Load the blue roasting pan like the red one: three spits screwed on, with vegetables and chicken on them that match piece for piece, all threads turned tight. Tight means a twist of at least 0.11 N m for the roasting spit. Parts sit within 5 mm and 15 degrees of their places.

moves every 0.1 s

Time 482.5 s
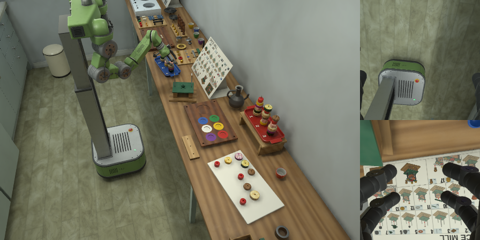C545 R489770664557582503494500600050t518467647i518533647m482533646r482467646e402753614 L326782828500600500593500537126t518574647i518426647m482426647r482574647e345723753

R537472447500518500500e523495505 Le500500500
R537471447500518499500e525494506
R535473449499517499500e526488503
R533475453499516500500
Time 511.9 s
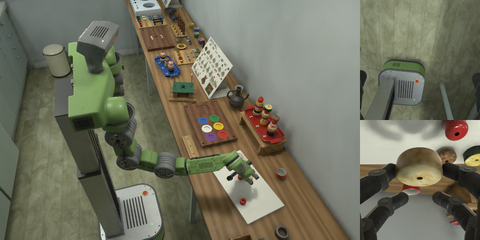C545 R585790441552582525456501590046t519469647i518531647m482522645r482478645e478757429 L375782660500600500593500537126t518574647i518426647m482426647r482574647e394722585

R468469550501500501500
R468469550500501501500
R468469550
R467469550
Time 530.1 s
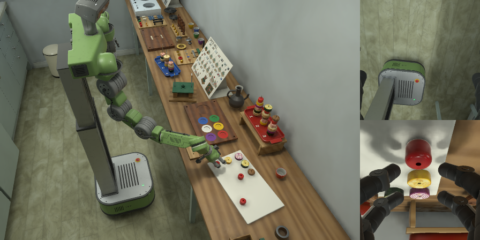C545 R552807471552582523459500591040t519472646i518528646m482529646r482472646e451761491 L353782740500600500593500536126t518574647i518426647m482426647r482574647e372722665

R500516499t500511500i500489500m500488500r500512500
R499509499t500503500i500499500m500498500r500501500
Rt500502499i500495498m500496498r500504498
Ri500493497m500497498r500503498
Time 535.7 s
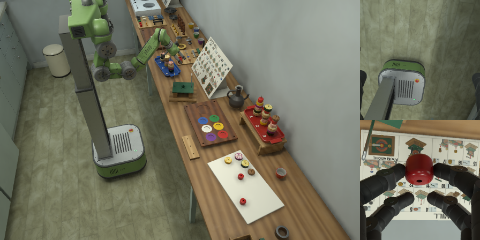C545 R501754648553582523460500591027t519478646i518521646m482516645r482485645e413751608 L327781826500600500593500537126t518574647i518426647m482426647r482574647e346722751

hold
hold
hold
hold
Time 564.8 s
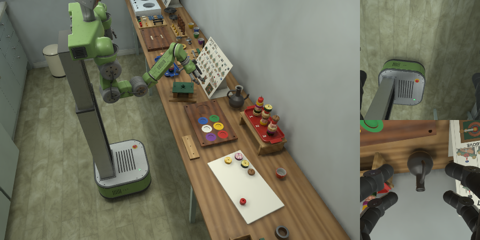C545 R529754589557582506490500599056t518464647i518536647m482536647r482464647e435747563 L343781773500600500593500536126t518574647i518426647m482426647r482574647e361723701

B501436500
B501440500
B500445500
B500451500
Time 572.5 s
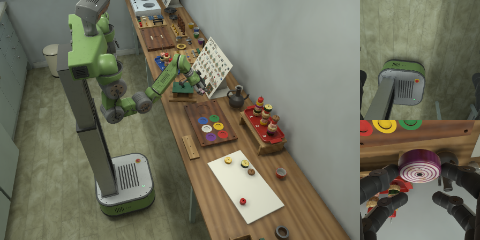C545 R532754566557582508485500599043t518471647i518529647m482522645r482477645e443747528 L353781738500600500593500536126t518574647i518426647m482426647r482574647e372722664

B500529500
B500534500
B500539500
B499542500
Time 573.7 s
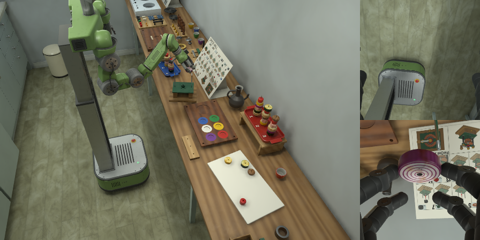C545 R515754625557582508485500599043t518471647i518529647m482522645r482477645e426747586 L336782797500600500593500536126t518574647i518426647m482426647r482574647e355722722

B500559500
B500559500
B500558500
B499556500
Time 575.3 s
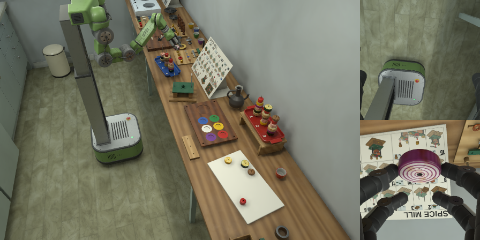C545 R495754695557582508485501599043t518471647i518529647m482522645r482477645e406747656 L316782867500600500593500536126t518574647i518426647m482426647r482574647e335722791

hold
hold
hold
hold
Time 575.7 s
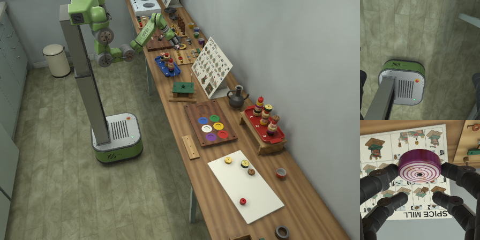C545 R495754694557582508485500599043t518471647i518529647m482522645r482477645e406747656 L316781867500600500593500536126t518574647i518426647m482426647r482574647e335722792

hold
hold
hold
hold
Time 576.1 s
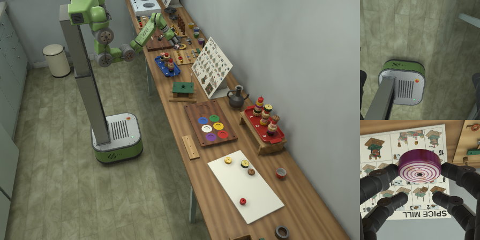C545 R495754695557582508485501599043t518471647i518529647m482522645r482477645e406747656 L316782867500600500593500536126t518574647i518426647m482426647r482574647e335722792

hold
R492503509500498500500
R484507523500495500500
R475512537500492500500
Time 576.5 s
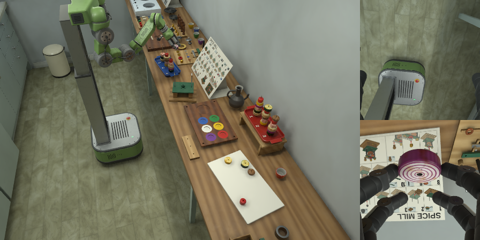C545 R492755700556582510482501598043t518471647i518529647m482522645r482477645e404748657 L316782867500600500593500536126t518574647i518426647m482426647r482574647e335722792

R468515547500490500500
R465517552500490500500
R465518553501490500500
R466517552501490500500
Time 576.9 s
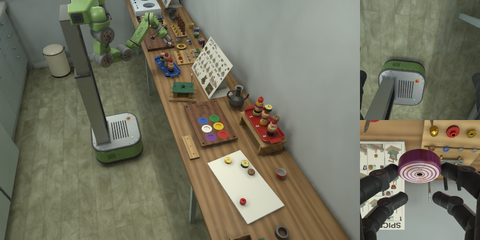C545 R478762723555582518468501595043t518471647i518529647m482522645r482477645e399751662 L316782867500600500593500536126t518574647i518426647m482426647r482574647e335722792

R467517548501492501500
R474512537
R482508525501498500500
R491504512
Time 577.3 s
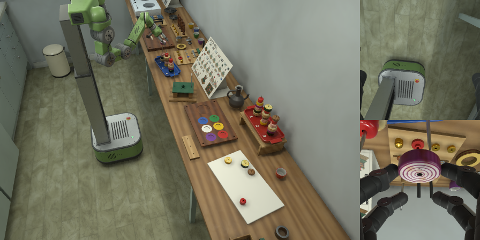C545 R468768739553582522461501592043t518471647i518529647m482522645r482477645e396751668 L316782867500600500593500536126t518574647i518426647m482426647r482574647e335722792

R497501502
hold
hold
R498504499
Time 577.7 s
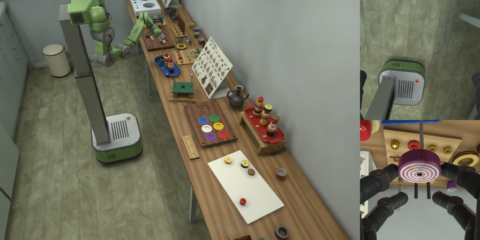C545 R466769741553582523461500592043t518471647i518529647m482522645r482477645e396752668 L316782867500600500593500536126t518574647i518426647m482426647r482574647e335722792

R497509500
R498512500
R499513499
R500517498
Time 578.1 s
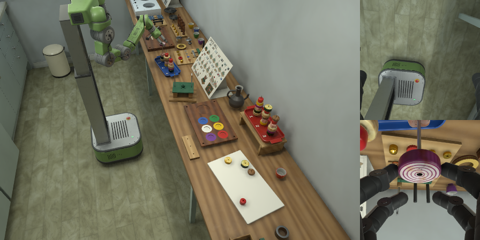C545 R466774741553582522460500592043t518471647i518529647m482522645r482477645e395754667 L316782867500600500593500536126t518574647i518426647m482426647r482574647e335722792

R500524498500500500500
R499532498
R499535499
R499529499
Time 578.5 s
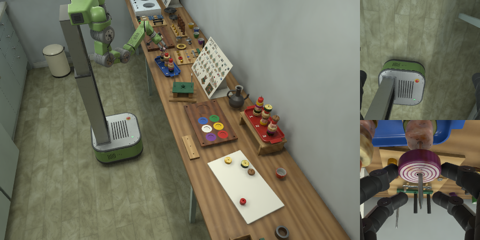C545 R466787741553582522461500592043t518471647i518530647m482522645r482477645e394758665 L316782867500600500593500536126t518574647i518426647m482426647r482574647e335722792

R499519499t500504499i500494499
R499508498t500501500i500498500
Rt500499500i500501500m500501500r500499500
Rt500499500i500501500m500502500r500498500
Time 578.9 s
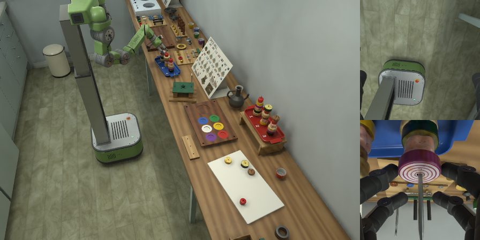C545 R466792741553582522460500592045t518470647i518530647m482523645r482477645e393760664 L316782867500600500593500536126t518574647i518426647m482426647r482574647e335722792

R500500499t500498500i500502500m500503500r500497500
Rt500498500i500502500m500503500r500497500
Rt500495500i500505500m500508501r500492501
Rm500509501r500491501
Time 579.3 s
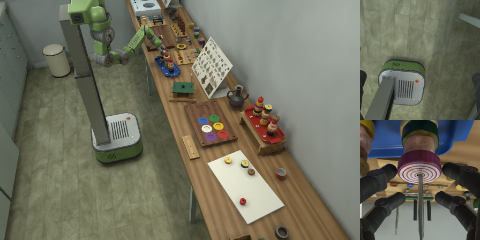C545 R466792741553582522460500592051t518467647i518533647m482527645r482473646e393760664 L316782867500600500593500536126t518574647i518426647m482426647r482574647e335722792

Rm500508501r500492501
hold
Rm500503500
hold
Rr500499500
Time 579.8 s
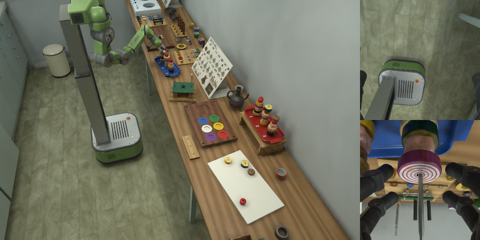C545 R466792741553582522460500592057t518464647i518536647m482536646r482465647e393760664 L316782867500600500593500536126t518574647i518426647m482426647r482574647e335722792

hold
hold
R488495493
R476489486t500503500i500497500m500498500r500502500
R471483472t500504499i500495499m500495500r500505499
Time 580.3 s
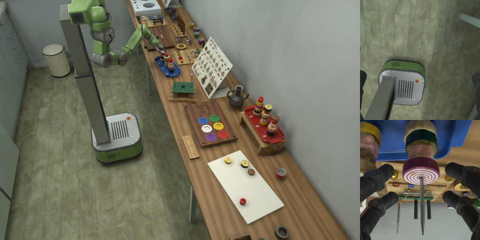C545 R461790739553582522460500592056t518464647i518536647m482535646r482465647e390760661 L316782867500600500593500536126t518574647i518426647m482426647r482574647e335722792

R475478457t500502500i500498500m500498500r500502500
R491476445e484501465
R509475440e489500470
R525474442e495498482
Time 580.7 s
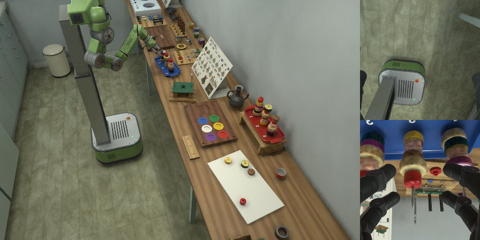C545 R458779715553582523460500592052t518466647i518534647m482533646r482467647e382761646 L316781867500600500593500536126t518574647i518426647m482426647r482574647e335722792

R535473447
R541473451
R544472454
R546471456
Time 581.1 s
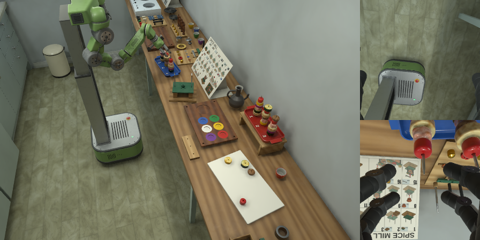C545 R475767694552582523460500592052t518466647i518534647m482533646r482467647e386758645 L316782867500600500593500536126t518574647i518426647m482426647r482574647e335723792

R546472456
R545473458
R542475462e535486501
R533480470e531492500
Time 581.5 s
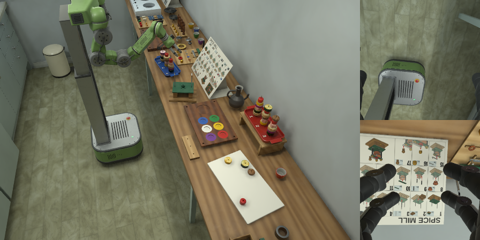C545 R494756677552582523460500592052t518466647i518534647m482533646r482467647e400751645 L316782867500600500593500536126t518574647i518426647m482426647r482574647e335723792

R522486479e521494500
R510492489e510496500
Re502499501
hold
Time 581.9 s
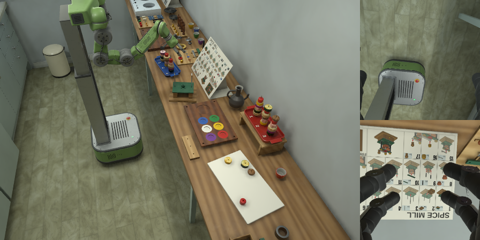C545 R498754673552582523460500592052t518466647i518534647m482533646r482467647e406749645 L316782867500600500593500536126t518574647i518426647m482426647r482574647e335723792

hold
R500500499500501500500
R500500498
B500498500
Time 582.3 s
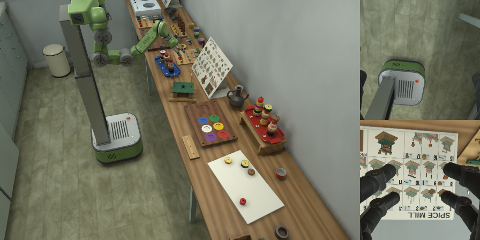C545 R498754673553582522461500592052t518466647i518534647m482533646r482467647e406749645 L316782867500600500593500536126t518574647i518426647m482426647r482574647e335723792

B500493500
B500485500
B500476500
B500468500
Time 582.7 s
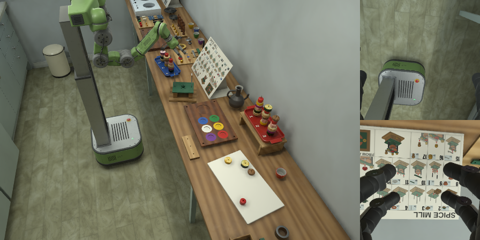C545 R500753667553582522461501592052t518466647i518534647m482533646r482467647e408749639 L318782861500600500593500536126t518574647i518426647m482426647r482574647e336723786

B500461500
B500454500
B500448501
B500444501
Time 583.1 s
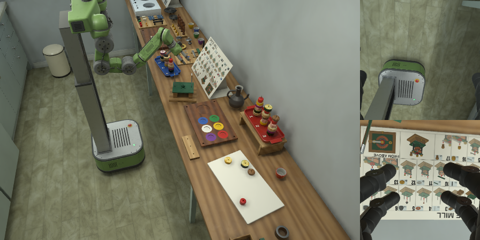C545 R506754646553582522461500592052t518466647i518534647m482533646r482467647e413749620 L323782840500600500593500537126t518574647i518426647m482426647r482574647e342723767

B500440500
B500435500
B500432500
B500430500
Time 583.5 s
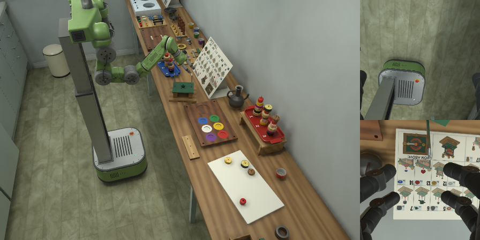C545 R513754623553582522461500592052t518466647i518534647m482533646r482467647e421749594 L330782816500600500593500537126t518574647i518426647m482426647r482574647e349723741

B500429500
B500429501
B500430501
B500432500
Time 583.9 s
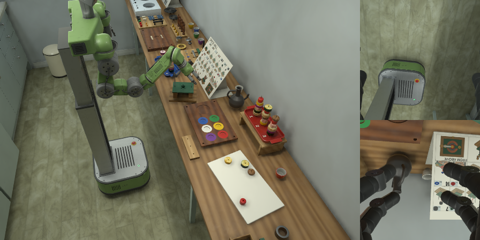C545 R522754589553582522461500592052t518466647i518534647m482533646r482467647e429749564 L339782782500600500593500537126t518574647i518426647m482426647r482574647e357723711

B500435500
B500438500
B500442501
B500447500
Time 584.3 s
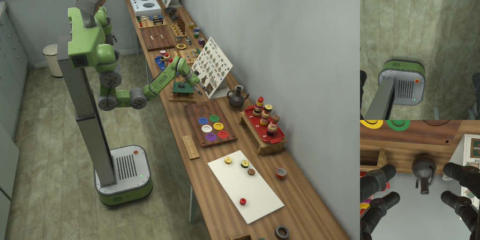C545 R530754564552582522461500592052t518466647i518534647m482533646r482467647e437749538 L346781757500600500593500537126t518574647i518426647m482426647r482574647e365723685

B500453500
B500461500
B500468500
B500475500
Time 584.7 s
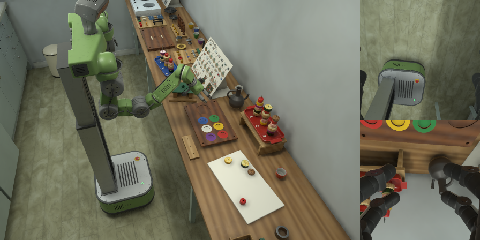C545 R534754549552582522461500592052t518466647i518534647m482533646r482467647e442749521 L351781742500600501593500537126t518574647i518426647m482426647r482574647e370723668

B500483500
B500491500
hold
hold
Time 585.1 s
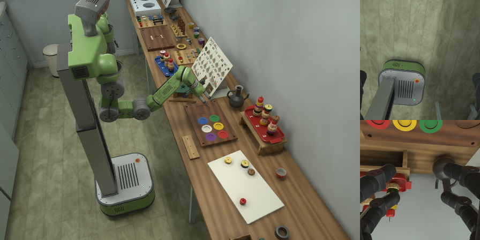C545 R535754544552582522461500592052t518466647i518534647m482533646r482467647e443749516 L352781738500600500593500537126t518574647i518426647m482426647r482574647e371723663

hold
hold
hold
hold
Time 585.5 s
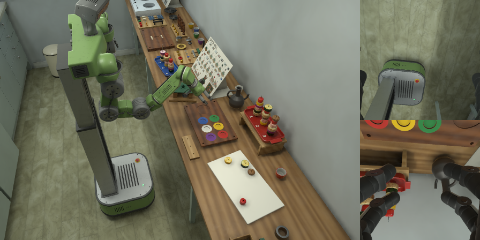C545 R535754545553582522461500592052t518466647i518534647m482533646r482467647e443749516 L352782739500600500593500537126t518574647i518426647m482426647r482574647e371723663

hold
hold
hold
R504507488
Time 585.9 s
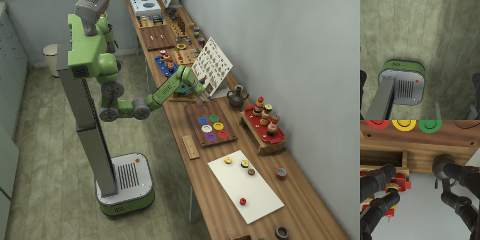C545 R535754545553582522461500592052t518466647i518534647m482533646r482467647e443749516 L352782738500600500593500537126t518574647i518426647m482426647r482574647e371723663

R511516475
R518525461
R522532452
R524535447
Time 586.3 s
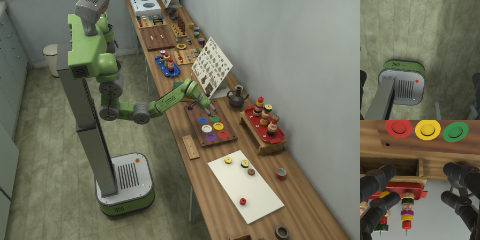C545 R543766527552582523460500592052t518466647i518534647m482533646r482467647e444753511 L352782738500600500593500537126t518574647i518426647m482426647r482574647e371723663

R525535447
R525535447
R524535447
R524536447
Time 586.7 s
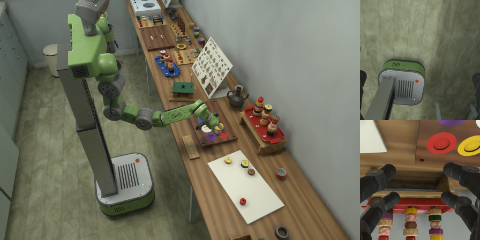C545 R554782504552582523460499592052t518466647i518534647m482533646r482467647e450757504 L352782738500600500593500537126t518574647i518426647m482426647r482574647e371723663

R525536446
R525535447
R523533450
R518526460
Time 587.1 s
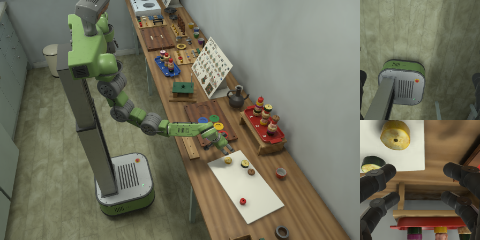C545 R564797483552582523460499592052t518466647i518534647m482533646r482467647e458757494 L352782738500600500593500537126t518574647i518426647m482426647r482574647e371723663

R512517473
R505508486
R501502495
hold
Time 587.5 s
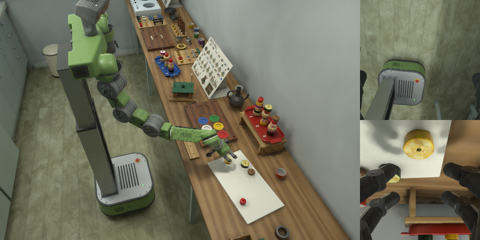C545 R566800477552582523460500592052t518466647i518534647m482533646r482467647e462756491 L352782738500600500593500537126t518574647i518426647m482426647r482574647e371723663

hold
hold
hold
R505511501
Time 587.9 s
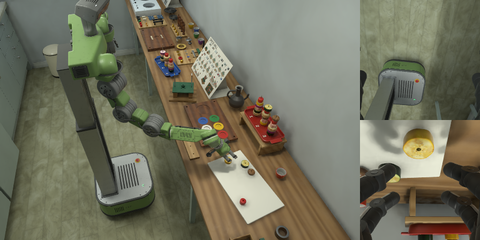C545 R567800478553582522461500592052t518466647i518534647m482533646r482467647e462756491 L352782738500600500593500537126t518574647i518426647m482426647r482574647e371723663

R509523503t500503500i500497500m500498500r500503500
R506528502t500509500i500491500m500492500r500508500
R502525501t500512500i500488500m500488500r500512500
R500515500500500499500t500503499i500496499m500497499r500504499
